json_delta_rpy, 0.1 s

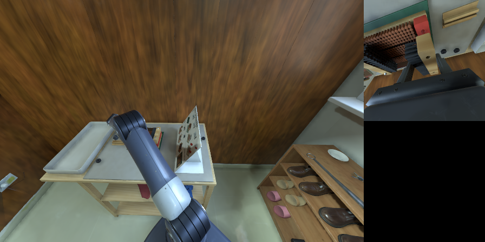R 741 -142 948, 35 -40 -85, 75 66 0, 57. Base. Camera 1 90 1566, 54 -58 -61, -73 -68 0

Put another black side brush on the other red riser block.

{"arm": {"position": {"x": 0.1, "y": -0.2, "z": -10.7}, "grip": 0.43}}
